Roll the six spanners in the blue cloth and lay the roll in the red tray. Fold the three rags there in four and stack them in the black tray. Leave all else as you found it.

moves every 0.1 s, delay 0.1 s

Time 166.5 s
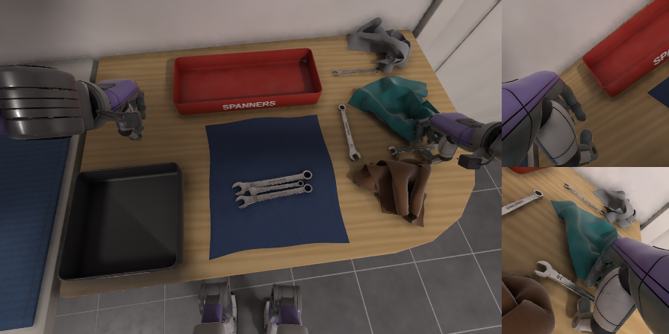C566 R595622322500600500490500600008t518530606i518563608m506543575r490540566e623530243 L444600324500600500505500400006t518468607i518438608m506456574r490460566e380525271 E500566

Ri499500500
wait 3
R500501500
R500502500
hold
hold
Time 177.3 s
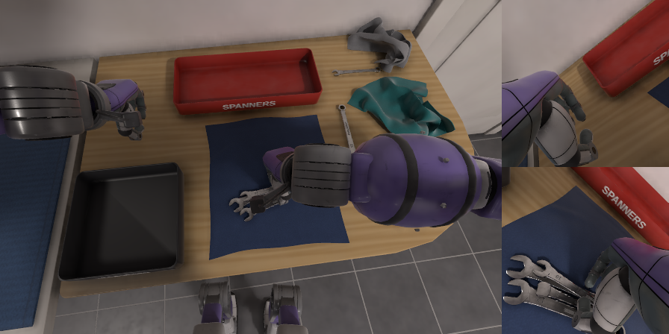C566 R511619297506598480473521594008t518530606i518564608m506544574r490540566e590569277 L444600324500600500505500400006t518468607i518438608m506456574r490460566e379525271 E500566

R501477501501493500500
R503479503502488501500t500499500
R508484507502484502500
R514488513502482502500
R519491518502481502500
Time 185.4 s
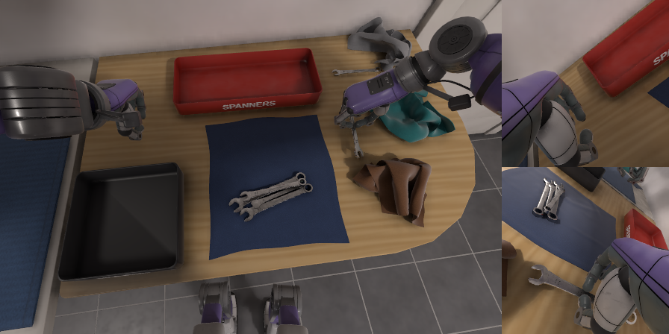C566 R553614333501600500400501498000t518534607i520554607m506545563r490543556e609545274 L444600324500600500505500400006t518468607i518438608m506456574r490460566e379525271 E500566

R486481489499511500500
R484486487499513499500
R482492486499514498500
R481495485499515498500
R481496485499515498500
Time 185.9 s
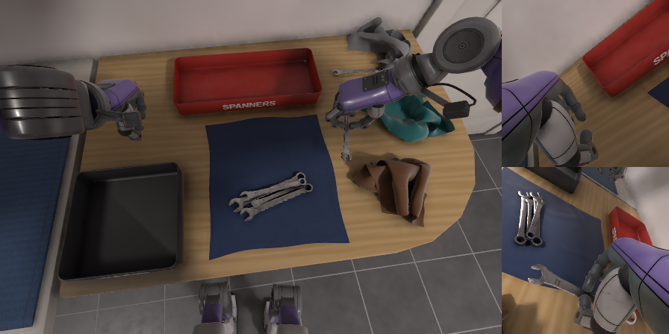C566 R545607326503600498402504522000t518534607i520554607m506545563r490543556e613541269 L444600324500600500505500400006t518468607i518438608m506456574r490460566e379525271 E500566

R480497483499516498500
R479498483499516498500e501496500
R480498483499515498500t501510494i500496499r500501500
R480498483499515497500
R480500482498516497500
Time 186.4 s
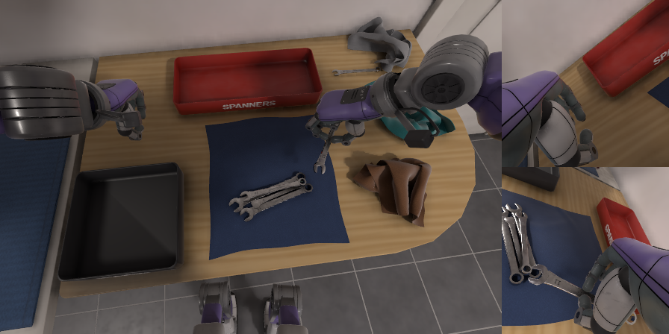C566 R534606317507600496413508548000t517534607i519554607m506545563r490543556e613540269 L444600324500600500505500400006t518468607i518438608m506456574r490460566e379525271 E500566

R480500483498516498500
R480500482498516498500
R480500481498516498500
R480500481497515498500
R479501480497515498500
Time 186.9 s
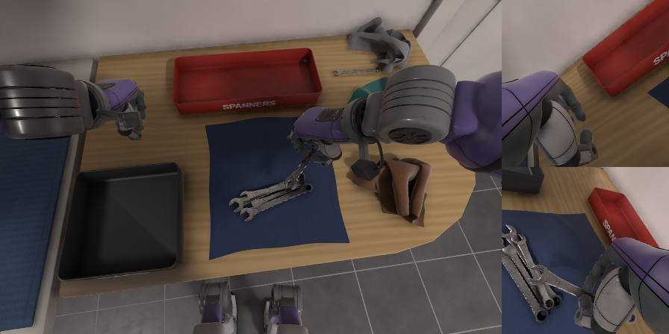C566 R523606306509599488432515572000t517535607i519554607m506545563r490543556e608547273 L444600324500600500505500400006t518468607i518438608m506456574r490460566e379525271 E500566

R480502480497515498500
R481503480497515497500
R483503481497516497500
R484504483497516498500
R488508486498514498500
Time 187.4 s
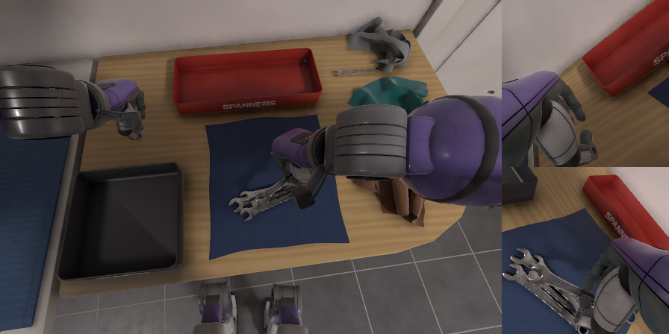C566 R514607297509598481453520586000t517535607i519554607m506545563r490543556e597559279 L444600324500600500505500400006t518468607i518438608m506456574r490460566e380525271 E500566

R491514489499511498500
R494519492499508499500e490513499
R497521495499505500500
R499514497500502500500
hold
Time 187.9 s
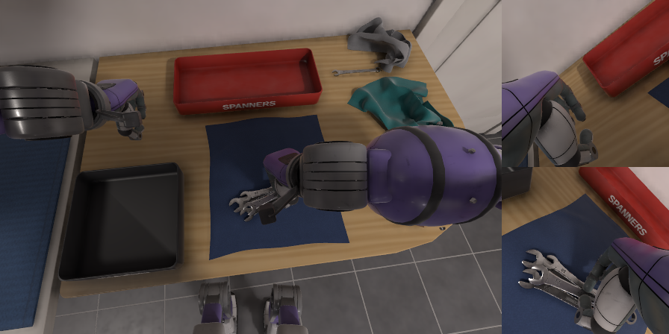C566 R511616293508597479466523591000t517535607i519555607m506545563r490543556e592566279 L444600324500600500505500400006t518468607i518438608m506456574r490460566e379525271 E500566

Rt502510493i500496499
hold
hold
R500502500
R500504500
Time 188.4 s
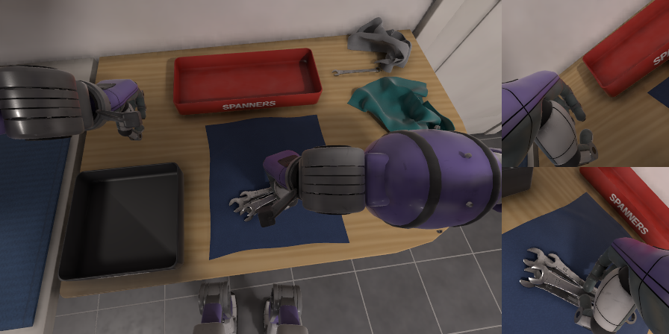C566 R511616293508598479465522591000t517535607i519555608m506545563r490543556e592566278 L444600324500600500505500400006t518468607i518438608m506456574r490460566e379525271 E500566

R500505500
R500505500
R500505500
R500504500
R500504500
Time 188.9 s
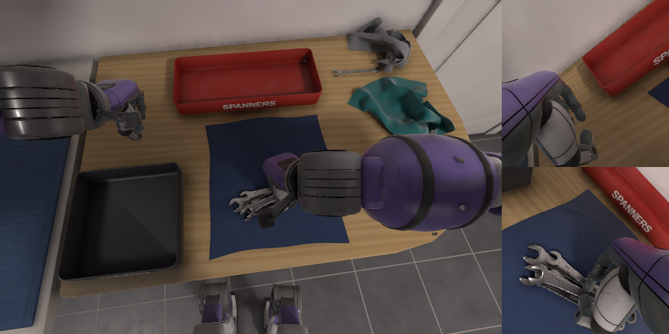C566 R511619293508597479465522591000t518535607i519555608m506545563r490543556e592567278 L444600324500600500505500400006t518468607i518438608m506456574r490460566e379525271 E500566

R500504500
hold
R500500500
hold
hold
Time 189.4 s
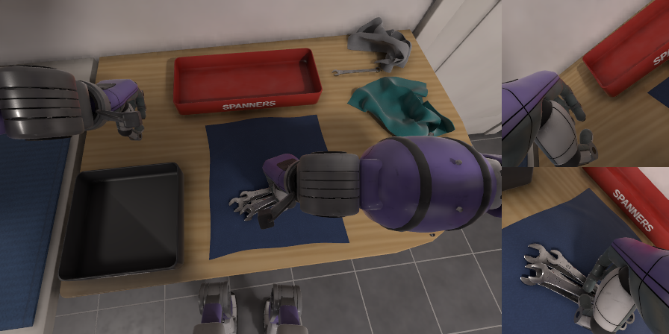C566 R511619293508598479465522591000t518535607i519555607m506545563r490543556e592567277 L444600324500600500505500400006t518468607i518438608m506456574r490460566e380525271 E500566

hold
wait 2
R501500500t501507496i500497500
Rt500502499i500499500
Rt500499500i500501500
Rt500499500
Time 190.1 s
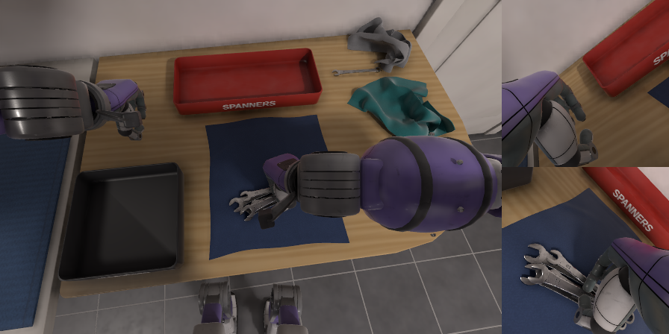C566 R511619293508598479465522591001t518534607i519555608m506545563r490543556e593567277 L444600324500600500505500400006t518468607i518438608m506456574r490460566e380525271 E500566

Rt500498500i500502500
Rt500497500i499503500
Rt500496500i499507500m500499502r500499502
Rt500499499i499508500m500499506r500498506
Ri499507500m500499507r500497507
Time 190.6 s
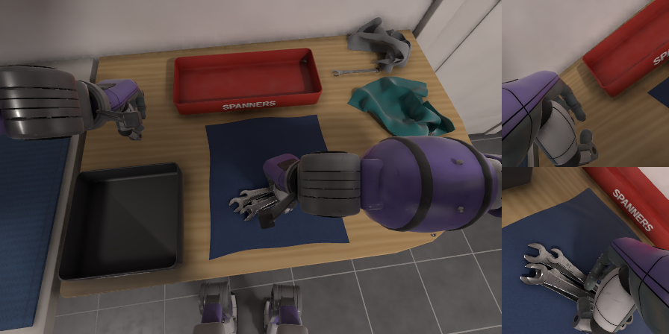C566 R511619293508598479465522591007t518530607i518562607m506543567r490542560e593567277 L444600324500600500505500400006t518468607i518438608m506456574r490460566e379525271 E500566

Ri499505501m500500506r500498506
Rm500500505r500499504
Ri499503502
Ri499502502
Rm500500501r500500501
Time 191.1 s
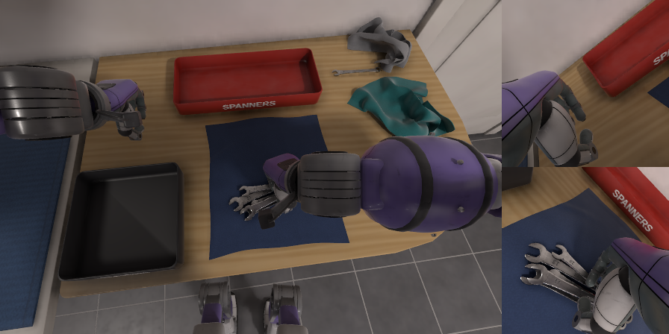C566 R511619293508598479465522591007t518531606i518564607m507543573r490540565e593567277 L444600324500600500505500400006t518468607i518438608m506456574r490460566e379525271 E500566

hold
R500499500t500499500i499503502
R500491501
R500483503
R502480506500502500500i500499500
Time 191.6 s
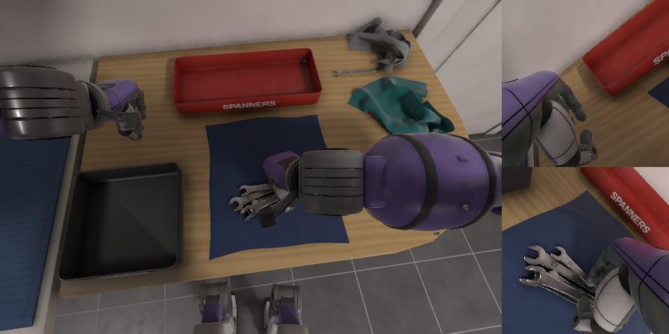C566 R511616293508598479465522591009t518530606i517567609m507543574r490540566e593566278 L444600324500600500505500400006t518468607i518438608m506456574r490460566e379525271 E500566

R505481511501503500500i501498499
R512484518502503500500
R518486525503503501500i500499499
R523488531503504501500
R526489536503504501500e520477494
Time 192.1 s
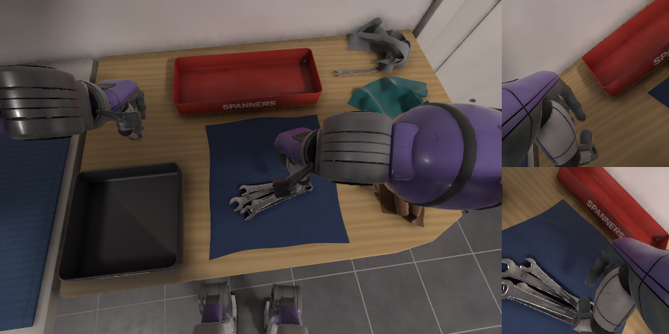C566 R518607304505598483471518594009t518530606i518565608m507543574r490540566e598559278 L444600324500600500505500400006t518468607i518438608m506456574r490460566e379525271 E500566

R529490539503503501500e520476493
R532492542503503501500e519478491
R533494543503503501500
R532495542503504501500
R529497540503504501500
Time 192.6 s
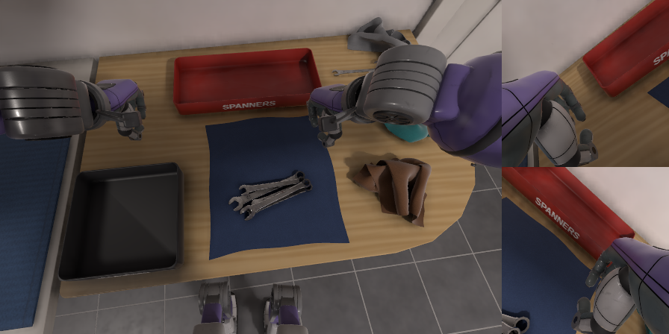C566 R536603328503599487477513596009t518530606i517565608m507543574r490540566e607548274 L444600324500600500505500400006t518468607i518438608m506456574r490460566e379525271 E500566

R527499538503503500500
R525499537503503500500
R525500537503504501500
R525501538503504501500
R525502539503504500500e497497507
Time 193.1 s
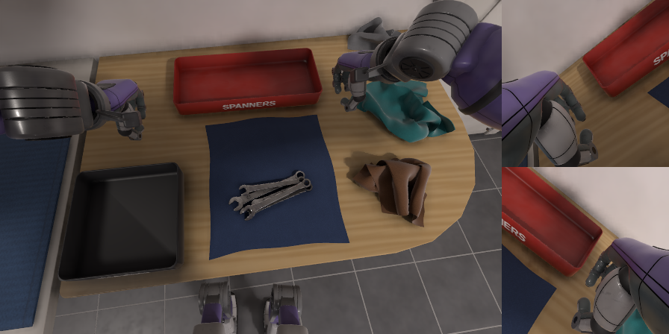C566 R550603348501600492483508598009t518530606i517565608m507543574r490540566e608546275 L444600324500600500505500400006t518468607i518438608m506456574r490460566e379525271 E500566

R525503539503503500500e495497509
R524504538504503500500e493500509
R524505537504504500500e492502510
R521506535503504500500
R519507533503504500500
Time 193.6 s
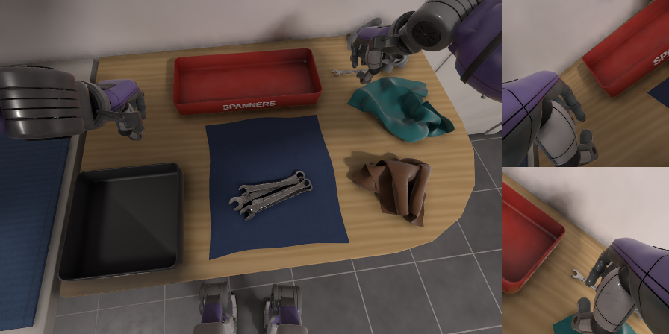C566 R562606367500600496489504599009t518530606i517565608m507543574r490540566e604546280 L444600324500600500505500400006t518468607i518438608m506456574r490460566e379525271 E500566

R517508530503503500500
R514515526503503500500
R511520523
R507523516501501500500
R504521510
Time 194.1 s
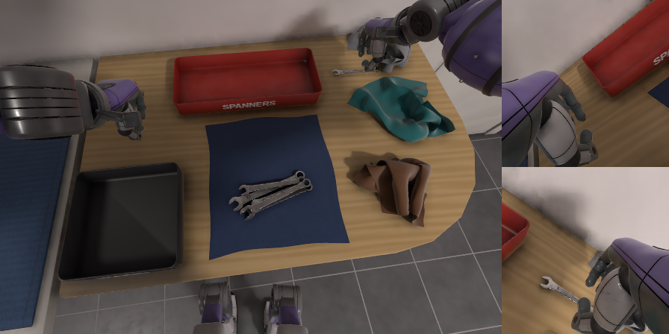C566 R568615379500600499493501600009t518530606i517565608m507543574r490540566e596550286 L444600324500600500505500400006t518468607i518438608m506456574r490460566e379525271 E500566

R502513504
hold
hold
hold
R500502500
R499504500
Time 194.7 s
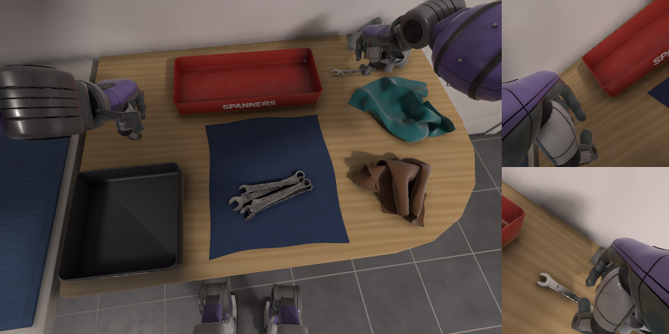C566 R568617380500600500493500600009t518530606i517565608m507543574r490540566e595552287 L444600324500600500505500400006t518468607i518438608m506456574r490460566e379525271 E500566

R499506500
R499506500
R500506500
R500506500501500500500
R499506500
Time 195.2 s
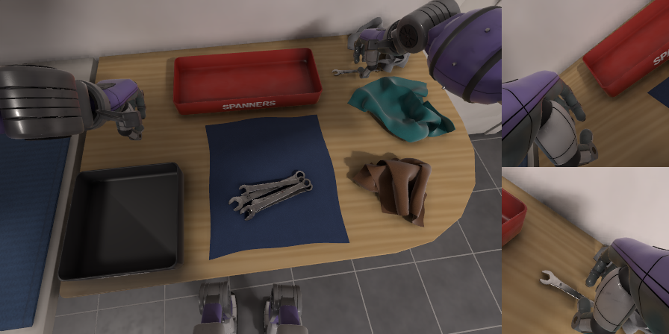C566 R568620380500600500493500600009t518530606i517565608m507543574r490540566e594553287 L444600324500600500505500400006t518468607i518438608m506456574r490460566e379525271 E500566

R499506499
R500505500
R500504500
R500502500
hold
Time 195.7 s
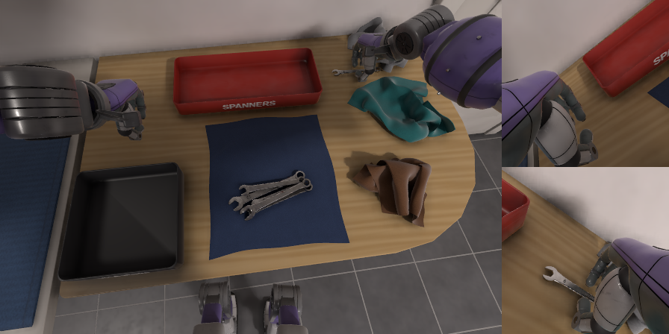C566 R568623380500600500493500600009t518530606i517565608m507543574r490540566e593554287 L444600324500600500505500400006t518468607i518438608m506456574r490460566e379525271 E500566

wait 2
R500501500
hold
R500501500
R500502500
R500502500
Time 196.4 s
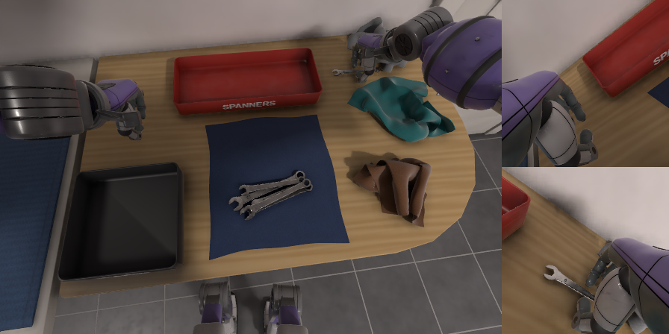C566 R568623380500600500493500600009t518530606i517565608m507543574r490540566e593555287 L444600324500600500505500400006t518468607i518438608m506456574r490460566e379525271 E500566

hold
R500501500
Ri500499500
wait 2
Rt500503500i500497500
Rt500505500i501495500
R500501500
Ri500496500
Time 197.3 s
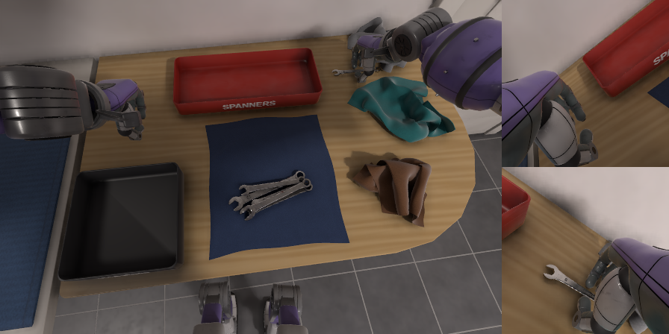C566 R568623380500600500493500600003t518533606i518560607m507543574r490540566e593555287 L444600324500600500505500400006t518468607i518438608m506456574r490460566e379525271 E500566

R500502500i500496501
Rt500501500i500496501
Rt500502500i501496500
R500502499t500503500i500501500
Rt500500499i500499499
Rt500502498i500496498m500500498r500501498
Rm500500497r500500497
